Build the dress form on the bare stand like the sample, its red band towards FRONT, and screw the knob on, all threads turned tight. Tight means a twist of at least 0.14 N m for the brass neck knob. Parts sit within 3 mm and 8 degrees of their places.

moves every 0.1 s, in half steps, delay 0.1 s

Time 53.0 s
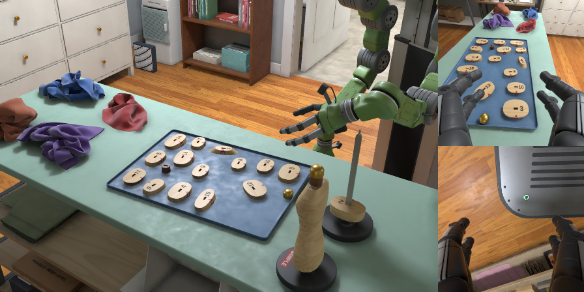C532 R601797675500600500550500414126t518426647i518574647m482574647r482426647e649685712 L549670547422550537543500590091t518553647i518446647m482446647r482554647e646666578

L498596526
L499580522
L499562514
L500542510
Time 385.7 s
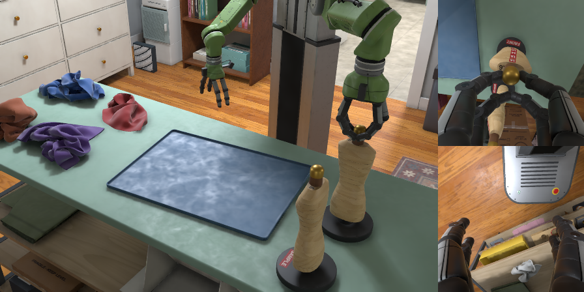C532 R492726715500600500550500414126t518426647i518574647m482574647r482426647e536610750 L576641492500600500590500456020t519517646i518482646m482495642r482505642e569585569

L498496506500510500500t499476489i502534483m500518490r500482490
L498496506500514500500i502534483
L498496506500518500500i502534483
L498496506500520500500i502534482
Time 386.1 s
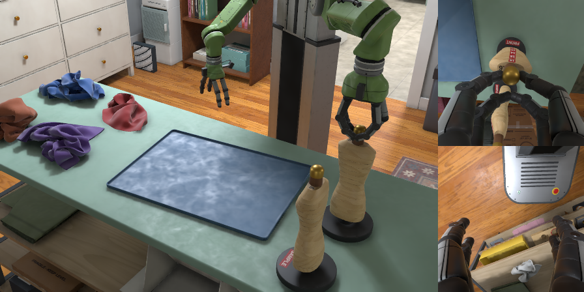C532 R492726715500600500550500414126t518426647i518574647m482574647r482426647e536610750 L576641493500600500586500450020t519517646i518482646m482495642r482505642e569585569

L497496508500522500500i502534482
L498496506500520500500i502534482e498510503
L498496506500516500500i502533483
L500496507500512500500i502533483
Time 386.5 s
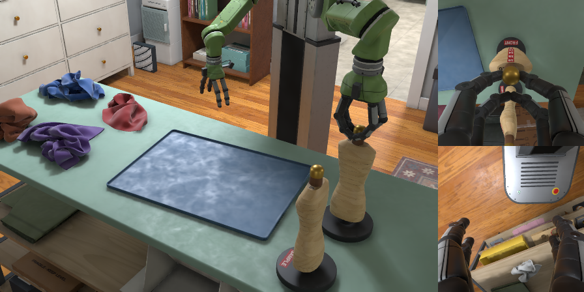C532 R492726715500600500550500414126t518426647i518574647m482574647r482426647e537611750 L575641493500600500578500438020t519517647i518482646m482495642r482505642e568586570

Li502533483
Li502533483
Li502533483
Li502533483
L501496506500504500500i503533483
L500496507500510500500i503533483
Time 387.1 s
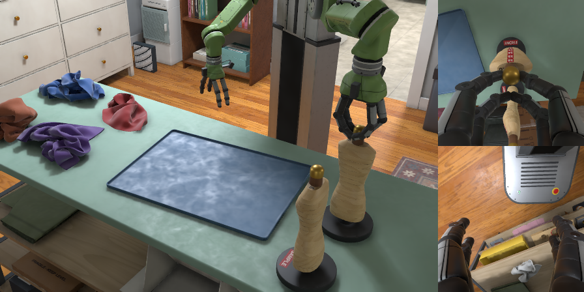C532 R492726715500600500550500414126t518426647i518574647m482574647r482426647e537611750 L575641493500600500576500435020t519517647i518482646m482495642r482505642e568587570

L500496507500512500500i503533483m500517490r500483490
L500496507500512500500i503533483
L501496506500508500500i503533483
L501496506500504500500i503533483
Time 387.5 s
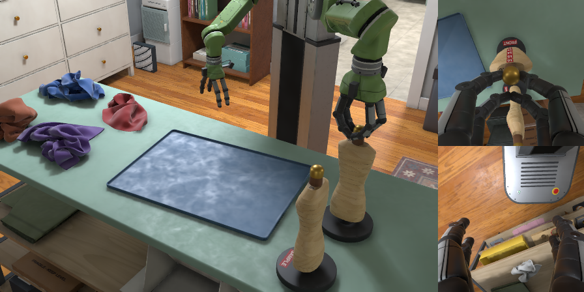C532 R492726715500600500550500414126t518426647i518574647m482574647r482426647e537611750 L575641493500600500571500429020t519517647i518482646m482495642r482505642e568588570

Li503533483
Li503533483
Li503533483
L501496506500504500500i503533483
L500496507500510500500i503533483
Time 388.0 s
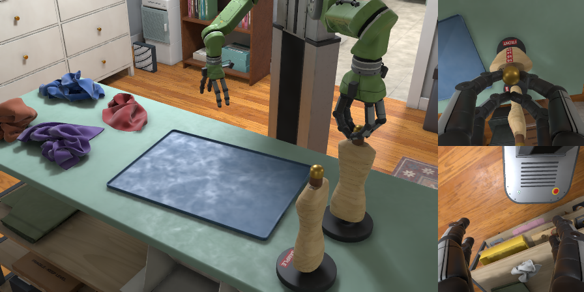C532 R492726715500600500550500414126t518426647i518574647m482574647r482426647e537611750 L575641493500600500570500428020t519517647i518482646m482495642r482505642e568588570

L500496507500512500500i503533482
L500496507500512500500i503533483
L500496507500510500500i503533483
Li503533483
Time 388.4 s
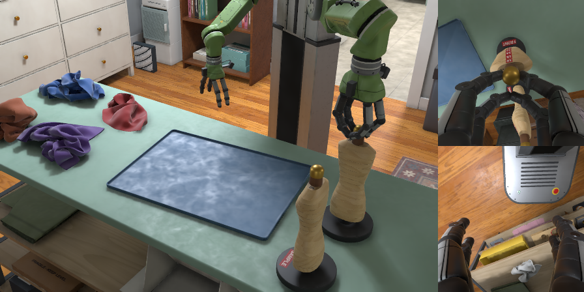C532 R492726715500600500550500414126t518426647i518574647m482574647r482426647e537611750 L575641494500600500564500423020t519517647i518482646m482495642r482505642e568588570

Li503533483
Li503533483
Li503533483
L501496506500504500500t499476489i503533482
L501496506500510500500i503533482
L500496507500512500500i504533482
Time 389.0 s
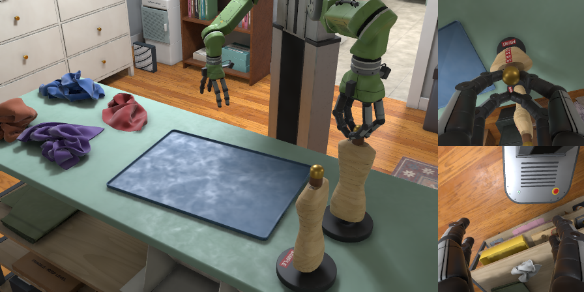C532 R492726715500600500550500414126t518426647i518574647m482574647r482426647e537611750 L575641494500600500562500421020t519517647i518482646m482495642r482505642e568588570

L500496507500512500500i504533483m500518490
Li504533483
L501496506500504500500i504533483r500482490
Li504533483
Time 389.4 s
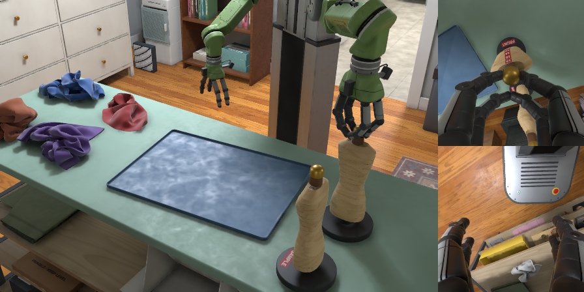C532 R492726715500600500550500414126t518426647i518574647m482574647r482426647e537611750 L574641494500600500557500418020t519517647i518482646m482495642r482505642e568589571

Li504533483
Li504533483
L501496506500504500500i504533483
L501496506500510500500i504533483
L500496507500514500500i504533483r500483490
L500496507500512500500i504533483
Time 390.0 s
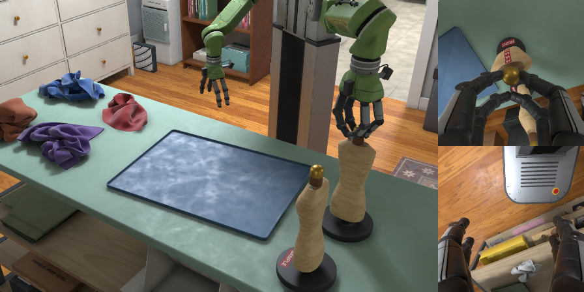C532 R492726715500600500550500414126t518426647i518574647m482574647r482426647e537611750 L574641494500600500554500416020t519517647i518482646m482495642r482505642e568589571

L499496504500508500500i504533483
Li504533483
Li504533483
Li505533483
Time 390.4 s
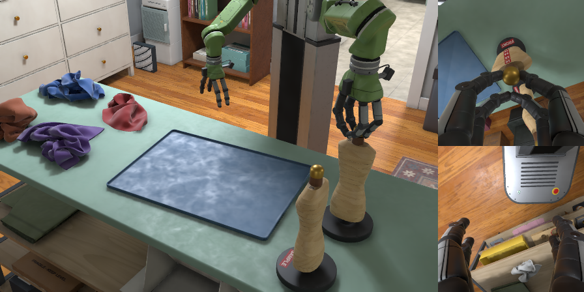C532 R492726715500600500550500414126t518426647i518574647m482574647r482426647e537611750 L574641494500600500550500413021t520518647i518482646m482495642r482506642e568589571

Li505533483
Lt499488495i503518493m500509495r500491495
Lt500501500i500501500m500501500r500499500
Li500499500m500499500r500501500
Lt500501500i500499500m500499500r500501500
L502498504500502500500t500501500i500498500m500498500r500502500
Lt500502500i500498500m500498500r500502500
Lt499508499i500492499m500487502r500513502
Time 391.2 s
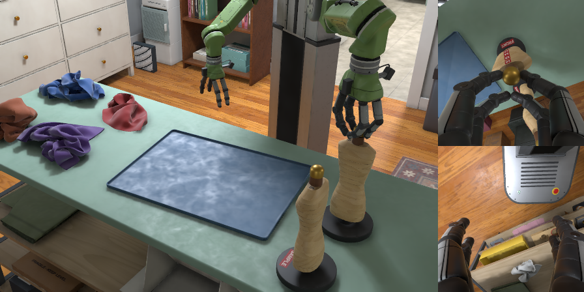C532 R492726715500600500550500414126t518426647i518574647m482574647r482426647e537611751 L574641495500600500549500413026t520521647i518479647m482492643r482508643e568589571

Lt499512499i500487499m500479503r500521503
Lt499511500i500488500m500478503r500521503
Li500493500m500485502r500515502
Lm500492501r500508501
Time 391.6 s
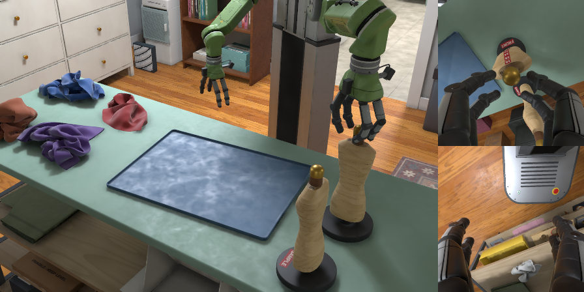C532 R492726715500600500550500414126t518426647i518574647m482574647r482426647e537611751 L574641495500600500549500413049t519533647i518467646m482472646r482528646e568589571

hold
Lm500498500
Lr500501500
L499496504
hold
L500486503
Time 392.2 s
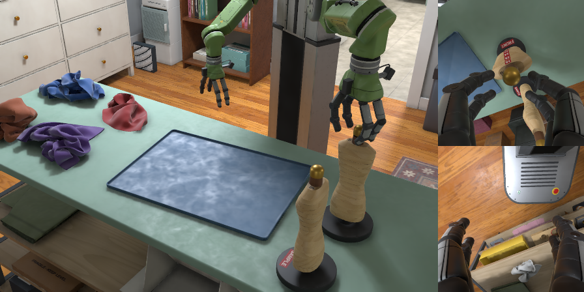C532 R492726715500600500550500414126t518426647i518574647m482574647r482426647e537611750 L574641495500600500549500413052t518534647i518466646m482466646r482533646e568589571

L500470503
L485460516
L459460539
L439470559
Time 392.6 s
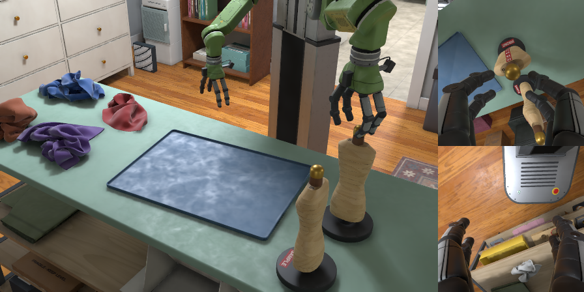C532 R492726715500600500550500414126t518426647i518574647m482574647r482426647e537611750 L573636496500600500549500413052t518534647i518466646m482466646r482533646e567589571

L428482568
L423492570
L423494570
L433496564
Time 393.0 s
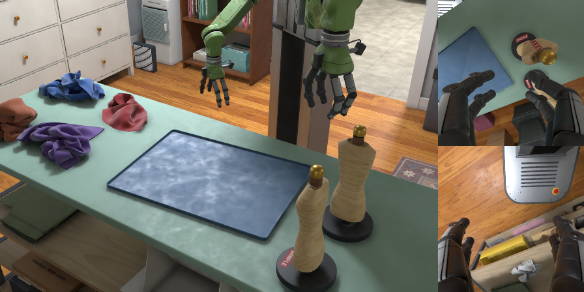C532 R492726715500600500550500414126t518426647i518574647m482574647r482426647e537611751 L558631509501600499549499413052t518534647i518466646m482466646r482533646e560595582

L448498551
L462500536
L474500523
L486500515
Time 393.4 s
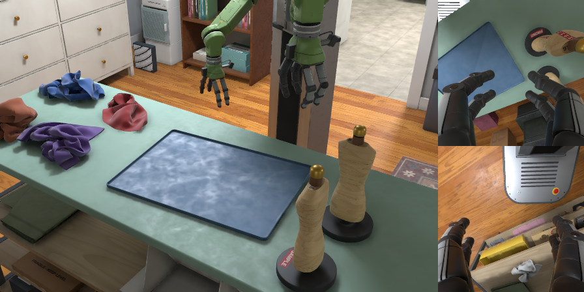C532 R492726715500600500550500414126t518426647i518574647m482574647r482426647e537611751 L547631520501600499549499413052t518534647i518466646m482466646r482533646e555596591

L494498508
hold
hold
hold
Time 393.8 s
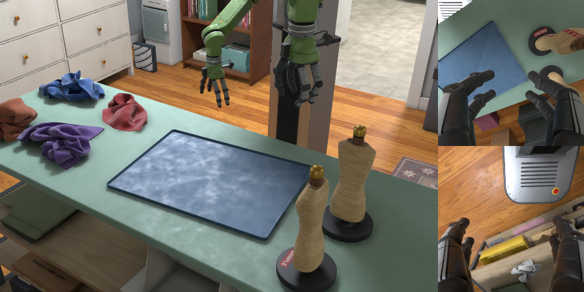C532 R492726715500600500550500414126t518426647i518574647m482574647r482426647e537611751 L545631521500600500549500413052t518534647i518466646m482466646r482533646e554596593

hold
hold
L500500503
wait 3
Re503506502
hold
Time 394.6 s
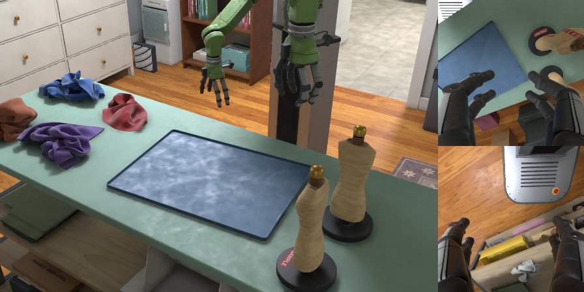C532 R492726715500600500550500414126t518426647i518574647m482574647r482426647e537611751 L545631521500600500549500413052t518534647i518466646m482466646r482533646e554596593

hold
hold
hold
hold
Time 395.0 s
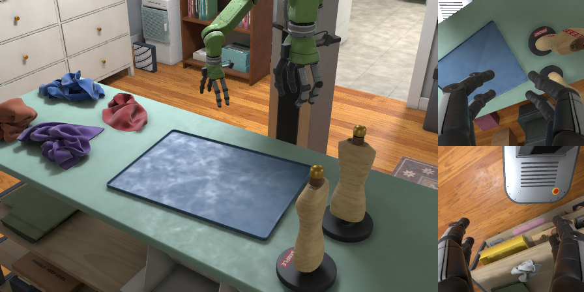C532 R492726715500600500550500414126t518426647i518574647m482574647r482426647e537612751 L545631521500600500549500413052t518534647i518466646m482466646r482533646e554596593

hold
hold
hold
hold
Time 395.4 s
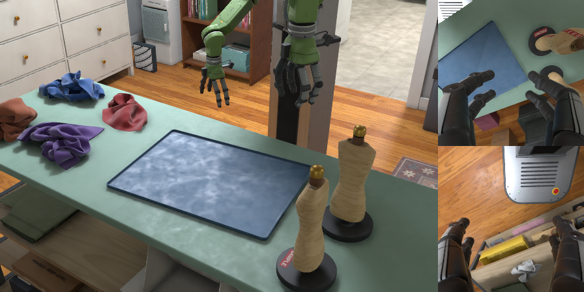C532 R492726715500600500550500414126t518426647i518574647m482574647r482426647e537612751 L545631521500600500549500413052t518534647i518466646m482466646r482533646e554596593

hold
hold
hold
hold
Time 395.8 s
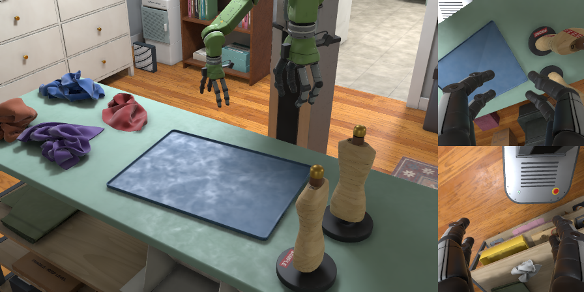C532 R492726715500600500550500414126t518426647i518574647m482574647r482426647e537612751 L545631521500600500549500413052t518534647i518466646m482466646r482533646e554596593

done
